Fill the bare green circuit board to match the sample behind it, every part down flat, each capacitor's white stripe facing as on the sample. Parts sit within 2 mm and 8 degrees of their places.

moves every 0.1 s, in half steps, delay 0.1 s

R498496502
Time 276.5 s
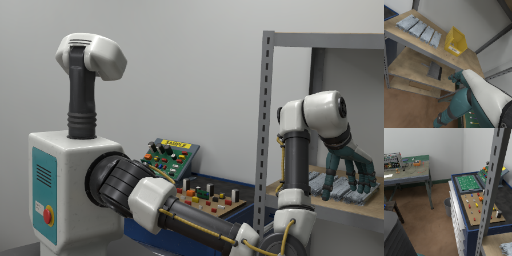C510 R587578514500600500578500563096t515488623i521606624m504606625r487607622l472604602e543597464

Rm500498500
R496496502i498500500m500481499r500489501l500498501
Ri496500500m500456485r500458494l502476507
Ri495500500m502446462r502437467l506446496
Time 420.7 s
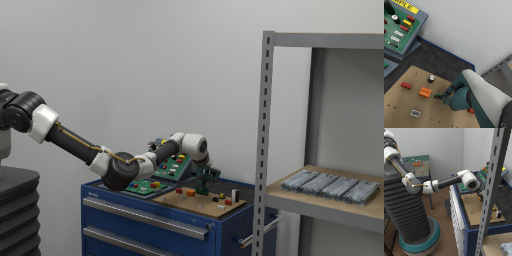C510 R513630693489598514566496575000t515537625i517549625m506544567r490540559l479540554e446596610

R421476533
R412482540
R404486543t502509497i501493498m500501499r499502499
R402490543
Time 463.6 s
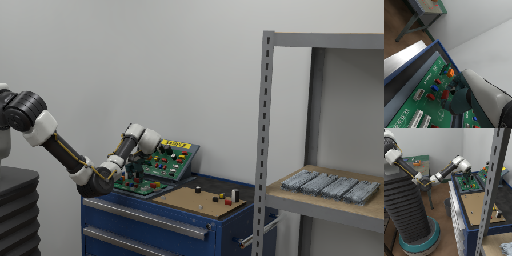C510 R448637728517594530418496557011t515529624i516566625m506544564r490541558l478541553e422614637

hold
R498496500
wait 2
R498496498t502508498r500501499l500501499
hold
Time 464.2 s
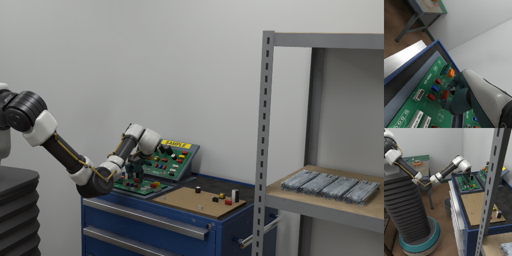C510 R448637728517594530418496557011t516529624i516566625m506544564r490542557l478541552e422614638

hold
R500498498
R500500498500502500500
R500500498
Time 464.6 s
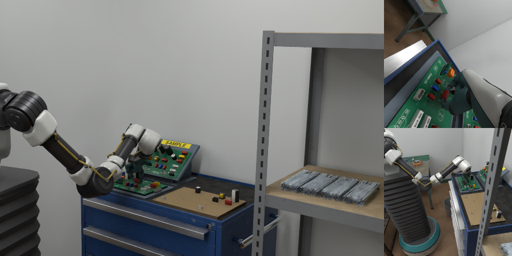C510 R448637728517594530418496557011t516529624i516566625m506544564r490542557l478542552e422614637

R498500498
R498502498
R496502498
R496500498t500507498
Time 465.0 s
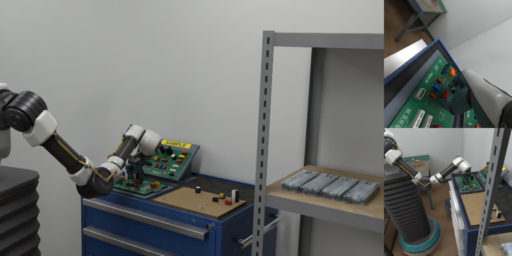C510 R448638728517594530418496558011t516530624i516566625m506544564r490542557l478542552e422614637

hold
hold
hold
hold
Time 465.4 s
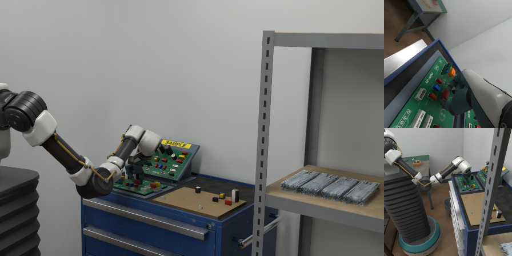C510 R448638728517594530418496558011t516529624i516566625m506544564r490542557l478542552e422614637

R498494498
R498490498
R498490500
hold
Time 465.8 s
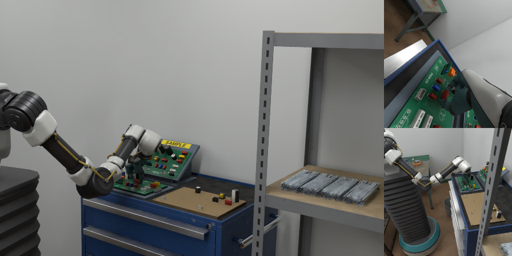C510 R448638728517594530418496558011t516529624i516566625m506544564r490542557l478542552e422614637

hold
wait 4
R498496498502498502500
R498498500502496502500
R500500500
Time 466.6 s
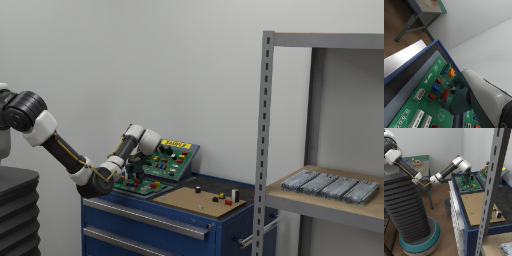C510 R448638728516594531418495557011t516529624i516566625m506544564r490542557l478542552e422614637

R498500500500498500500
R496498498
R496498496
hold
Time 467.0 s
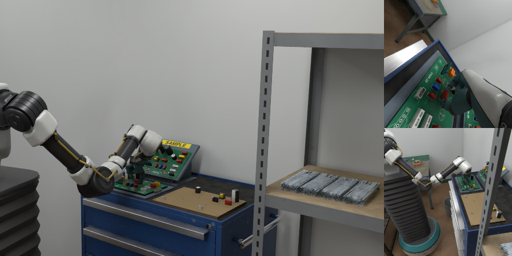C510 R448638728515594531417495556011t516529624i516566625m506544564r490542557l478542552e422614637

R498498500
R498498500
hold
R498498498
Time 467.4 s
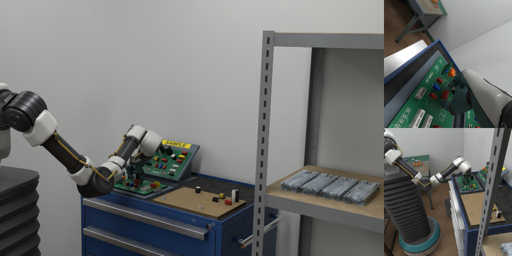C510 R448639728515594531417495556011t516529624i516566625m506544564r490542557l478542552e422614637

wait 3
R496500498
R496502498
hold
R498498498
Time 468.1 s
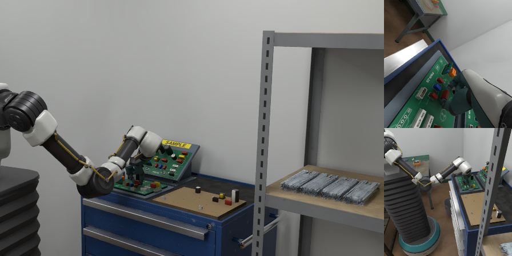C510 R448639728515594531417495556011t516529624i516566625m506544564r490542557l478542552e422614637

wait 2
Rt500503499i500496499
Rt500499500i500499500
R498496500t500498500i500502500
R498494500t500496500i500505500
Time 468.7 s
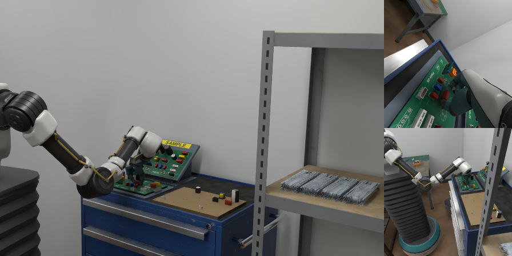C510 R448639728515594531417495556013t516528624i515567625m506544564r490542557l478542552e422614637

R498488498t500492500i500508500m500500503r500499502l500500501
R498480498i500506500m500499506r500500504l501498503
R502470496500504500500i500503500m500500506r500499503l500499503
R507466493498512500500m500500506r500497504l501498503
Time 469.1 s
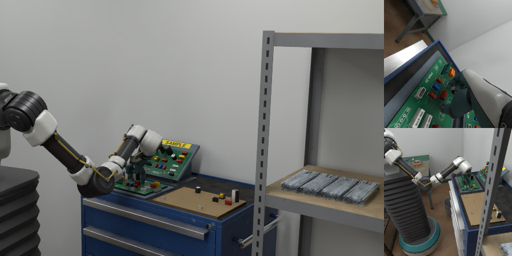C510 R449636727515594531418495557024t515520624i515574625m506544569r490542560l478540554e423613637

R519470488496522502500m500500504r500498504l501498503
R528478483496532502500m500500503l501499503
R538484478496540504500
R541486473495546507500r500500502l500500502
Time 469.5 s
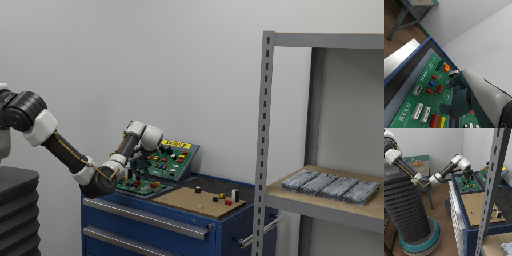C510 R455632724519595524432495573024t515520624i515574625m506544574r490540564l479539558e426613633

R545488473495550507500
R547490473495552507500r500501501l500500501
R547490473497552506500
R549492472497552506500
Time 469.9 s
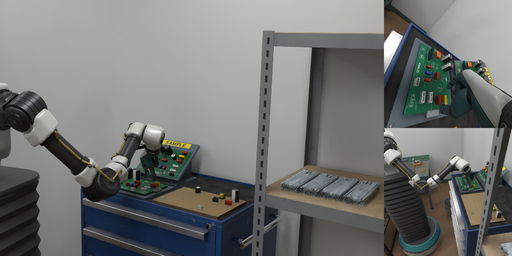C510 R466630717521597512467495594024t515520624i515574625m506544574r491540565l479539559e429613626

R549494472497552506500
R549494472499550508500
R547494471499550508500
R549494470499552508500
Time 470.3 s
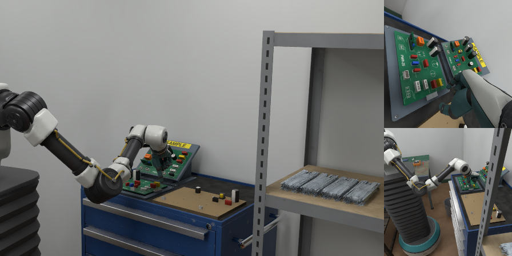C510 R477630711518598504504495600024t515520624i515574625m506544574r491540565l479539559e432612621

R549494470501552508500
R549494472501550506500
R549496472503552506500
R549496470503552508500
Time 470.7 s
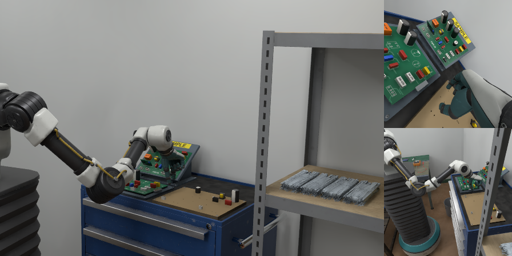C510 R486630706513599500536495593024t515520624i515574625m506544574r491540565l479539559e434610619

R551496468503552508500
R551496470505552506500
R549496470505550506500
R547496471505550506500
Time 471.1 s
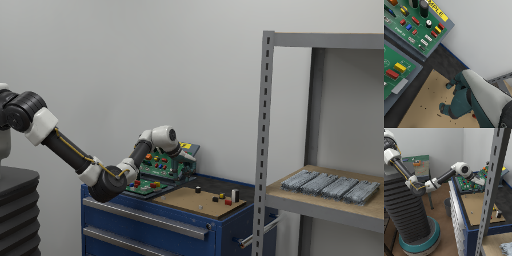C510 R497630699507600499568496573024t515520624i515574625m506544574r491540565l479539559e436609618

R547496469507552505500
R547498469506552503500
R549498468506552503500
R547498471506550503500
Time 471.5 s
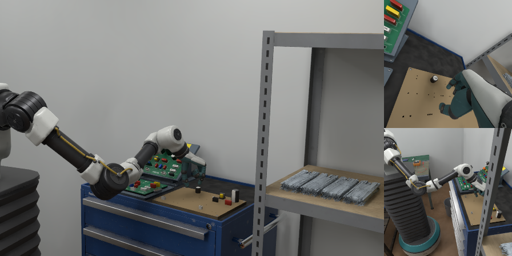C510 R509630692503600502592496539024t515520624i515574625m506544574r491540565l479539559e437607620

R549498468508550503500
R547498469508550501500
R547500467508552499500
R547500469508552499500
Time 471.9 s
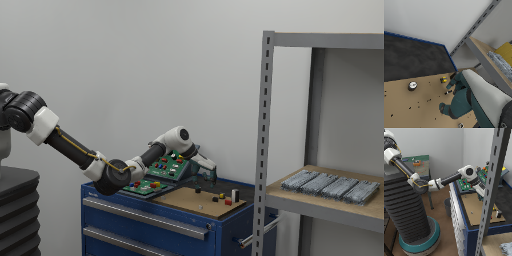C510 R520631686504600507600496503024t515520624i515574625m506544574r491540565l479539559e438604624

R547500469508552499500
R547502469508550499500
R543504469508550497500
R541504471506546497500
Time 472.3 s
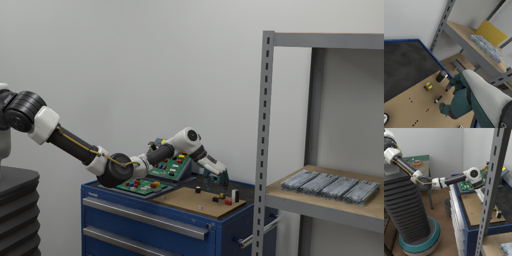C510 R529632681507599511595497470024t515520624i515574625m506544574r491540565l479539559e439600632

R536506476506542497500
R530508479506534495500
R520510484504526496500
R513510487502518498500
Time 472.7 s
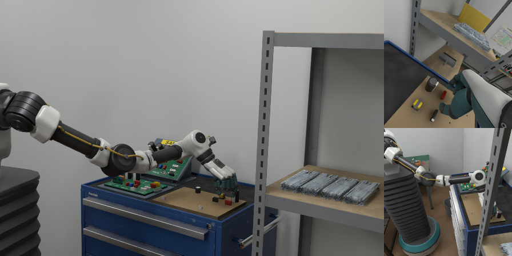C510 R536634676512599512585497447024t515520624i515574625m506544574r491540565l479539559e440593640

R505510493
R498506496500504500500
R496502496
hold
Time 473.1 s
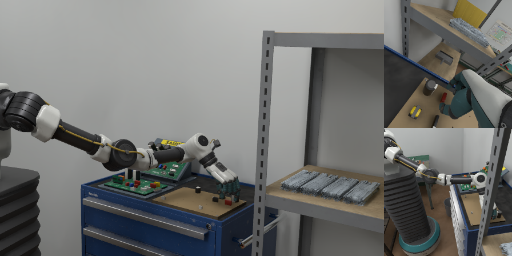C510 R538637676512599512582497443024t515520624i515574625m506544574r491540565l479539559e440591642

hold
R496494498
hold
R496502498t500505500i500496500
R496514498
R494516497i500496500
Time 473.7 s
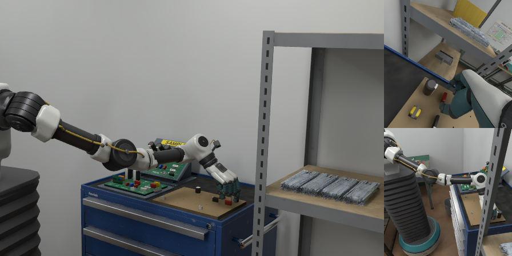C510 R538639676512599512582497443019t516524624i515571625m506544574r491540565l479539559e440591643

R496508498t500503500i500496500
R496500496t500503500i500496500
Rt499503500i499496500
Rt499503500i499496500
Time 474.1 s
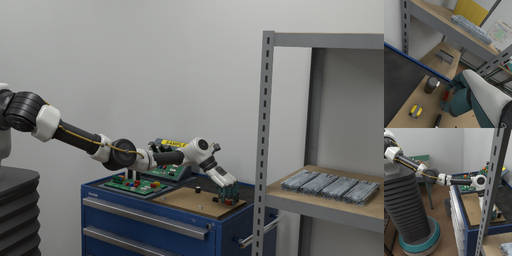C510 R538640676512599512582497443014t515527624i515567625m506544574r491540565l479539559e440591643

Rt500504500i500495500
Rt500499500i500499500
Rt501504499i501495499m500500499
R496492498t500507498i501493498m500500497r500500497l501500498
R496484498
R492474501t501508498i501493498m500500497l501500497
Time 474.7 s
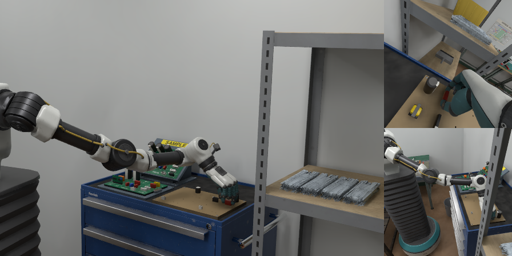C510 R538639676512599512582497443012t515528624i515565625m506544571r491540563l479539558e440591643

R485466506m500500497r499500497
R472464517m500500497l500500497
R455468529m500500497r500500497
R438472543
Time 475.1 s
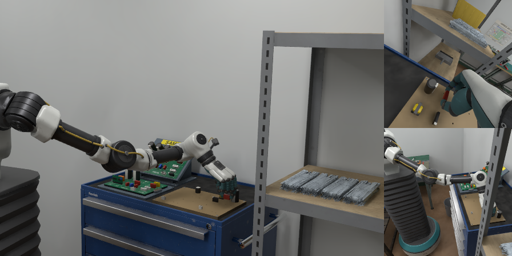C510 R534634678512599512582497443011t515528624i515565625m507544568r490540561l479539555e439594642

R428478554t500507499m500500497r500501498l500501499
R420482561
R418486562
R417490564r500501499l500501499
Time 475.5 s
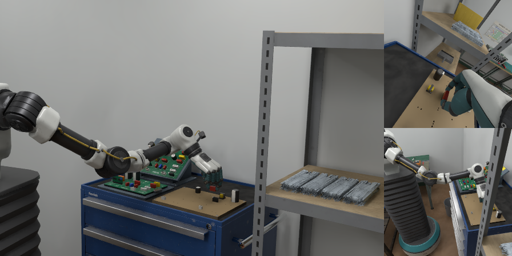C510 R520630690512598512582497443011t515528624i515565625m507544565r490541559l479540553e432600646

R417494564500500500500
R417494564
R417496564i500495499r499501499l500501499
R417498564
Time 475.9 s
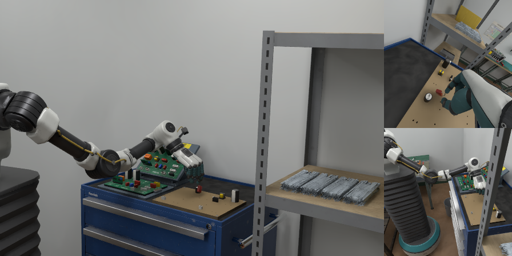C510 R503629704513598512582496443002t515534623i516559624m507544565r490542558l478541552e421603655

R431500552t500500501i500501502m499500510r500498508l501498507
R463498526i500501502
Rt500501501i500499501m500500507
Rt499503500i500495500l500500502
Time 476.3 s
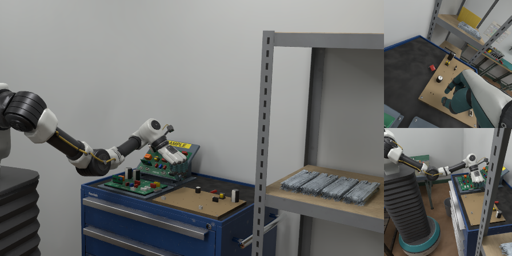C510 R491630713513598512582496443002t515535624i516559626m506544574r490540565l479539558e416603659

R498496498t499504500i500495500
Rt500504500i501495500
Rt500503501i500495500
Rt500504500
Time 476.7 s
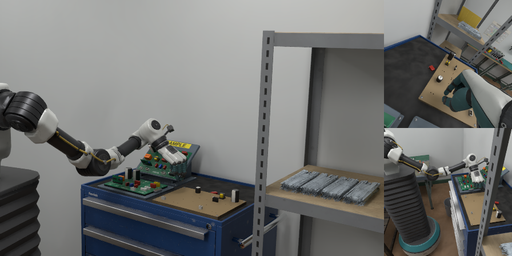C510 R492630713512598512582497443000t515539624i516553626m506543574r490540566l479539560e416603660

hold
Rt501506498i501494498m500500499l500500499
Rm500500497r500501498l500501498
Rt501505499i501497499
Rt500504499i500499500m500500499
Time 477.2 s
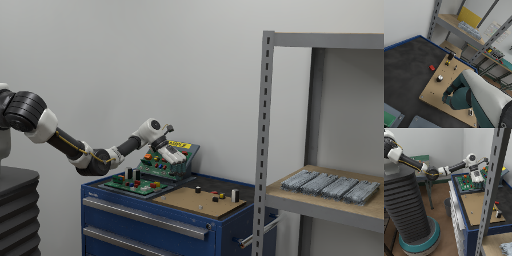C510 R492630713512598512582497443000t515539625i517550625m506544572r490541564l478539558e416603660

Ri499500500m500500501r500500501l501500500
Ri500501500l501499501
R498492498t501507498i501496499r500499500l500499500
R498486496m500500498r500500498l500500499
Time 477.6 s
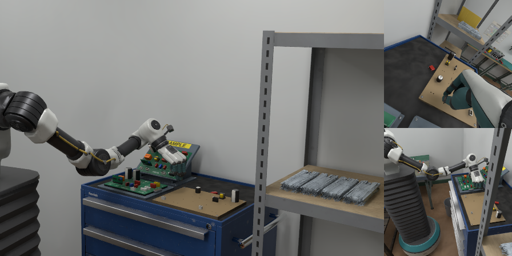C510 R492630713512598512582497443000t515539625i517551625m506543572r490541565l479539558e416603660

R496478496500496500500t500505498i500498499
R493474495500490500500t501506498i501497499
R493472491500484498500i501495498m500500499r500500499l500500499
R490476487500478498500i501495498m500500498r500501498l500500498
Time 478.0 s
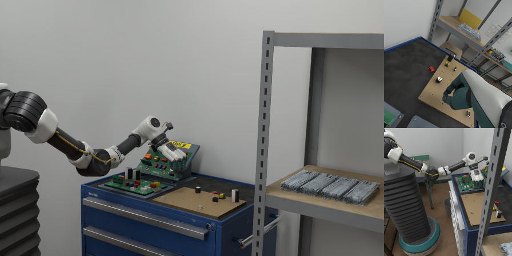C510 R491626712512598513585497447000t515541624i517552626m506543571r490541563l479539557e416604658

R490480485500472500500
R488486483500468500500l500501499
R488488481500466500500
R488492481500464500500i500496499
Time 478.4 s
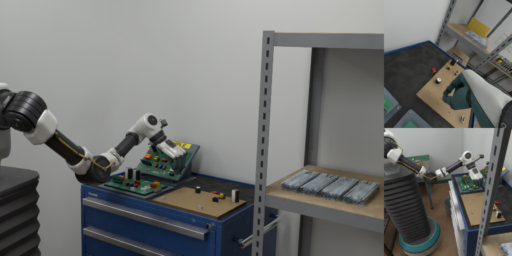C510 R489623709510598515594496466000t515541624i517552625m506544569r490541561l478540555e417610650

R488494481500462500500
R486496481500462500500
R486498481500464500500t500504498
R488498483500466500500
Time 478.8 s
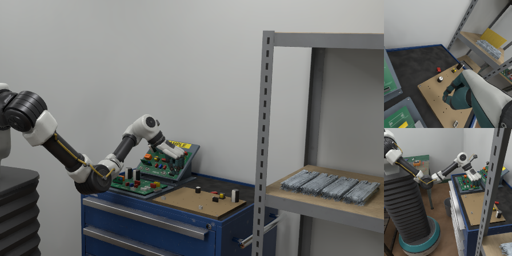C510 R487623705505598517600496495000t515541624i517552626m506543569r490542561l478540555e420615639

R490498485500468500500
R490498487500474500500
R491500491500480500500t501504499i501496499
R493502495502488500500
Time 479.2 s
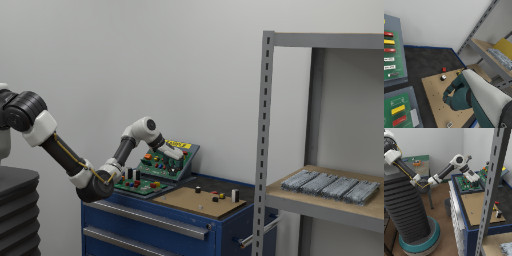C510 R485623703502599517599496513000t514541624i517552626m506543569r490542561l478540555e424616630

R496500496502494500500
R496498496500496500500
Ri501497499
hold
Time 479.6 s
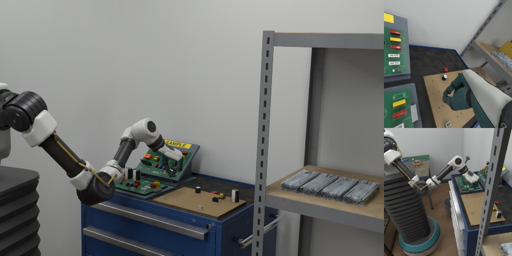C510 R485624702501598518598496518000t515540624i517551626m506543569r490542561l478540555e425616627

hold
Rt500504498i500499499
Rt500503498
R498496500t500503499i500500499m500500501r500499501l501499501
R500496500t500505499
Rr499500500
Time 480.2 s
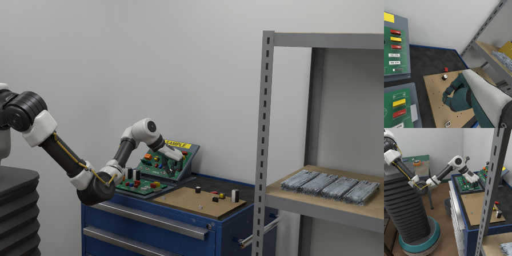C510 R485624702501598517598496518000t514538624i518549625m506543569r490541562l479539556e425616628

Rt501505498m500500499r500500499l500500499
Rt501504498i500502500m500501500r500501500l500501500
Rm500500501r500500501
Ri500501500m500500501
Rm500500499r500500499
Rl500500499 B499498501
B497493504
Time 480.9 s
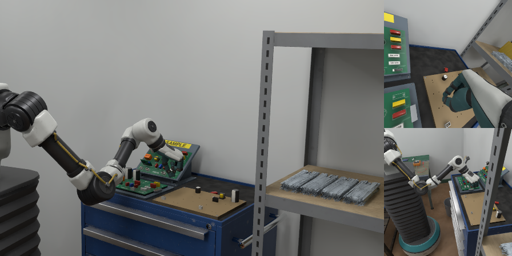C510 R485624702501598517598496518000t515538624i518549625m506544569r490541561l479540556e425616627

B495487507
B493482510
B490477512
B489473515
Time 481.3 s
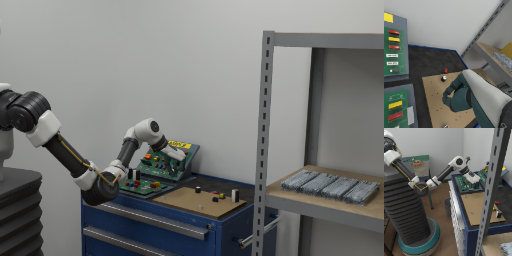C510 R489624701500598517598496521000t515538624i518549625m506544569r490541561l478540555e431616624

B487469517
B486466519
B485463520
B485461522
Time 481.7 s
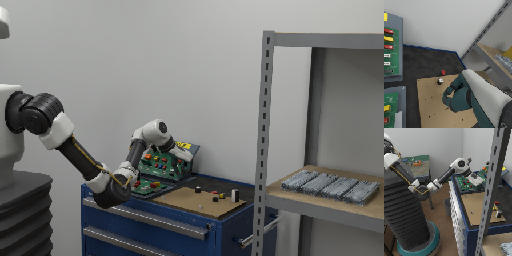C510 R497624699499598517596496527000t515538624i518549625m506544569r490541561l478540555e442616620

B484459523
B483459523
B483459522
B484459522
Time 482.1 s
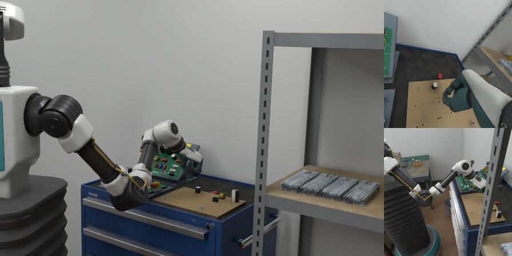C510 R505624698498598517594496533000t515538624i518549625m506544569r490541561l478540555e456616615

B484461522
R498498500i500502500 B485464521
Ri500502500 B486466519
Rt500504499i500502500 B488469517
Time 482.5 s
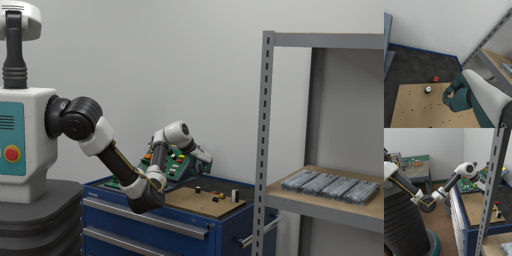C510 R512624697497598517592496539000t515538624i518549625m506544569r490541561l478540555e469616611

Ri500502500 B489473515
Rt500503498i500502500 B491478512
Ri500502500 B492482510
Ri500502500 B495487507
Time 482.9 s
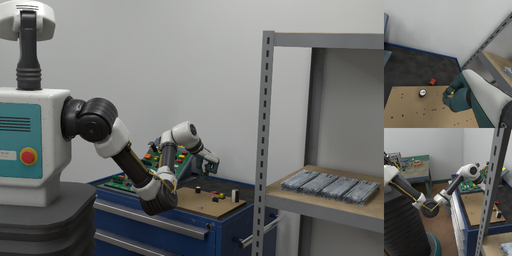C510 R518624696496598517590496543000t514538623i518549625m506544569r490541561l478540555e477616609

Ri500502500 B497493504
Rt500504499i500502500
Ri500502500
Ri500502500
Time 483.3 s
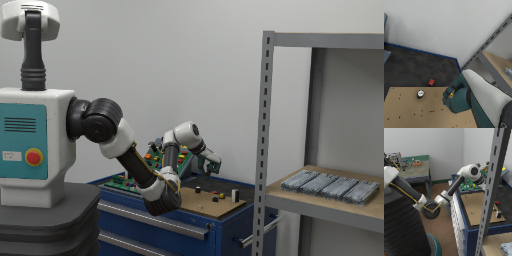C510 R518624696496598517590496543000t514538623i518549625m506544569r490541561l478540555e479616609

Ri500502500
Ri500502500
Ri500502500
Ri500502500
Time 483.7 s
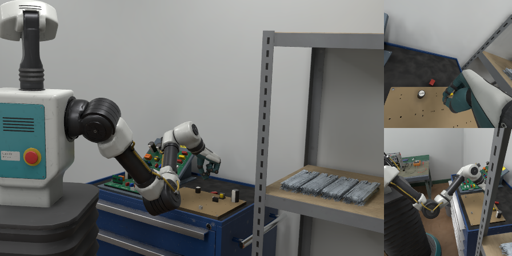C510 R518624696496598517590496543000t514538623i518549625m506544569r490541561l478540555e479616609

Ri500502500
Ri500502500
Ri500502500
Ri500502500
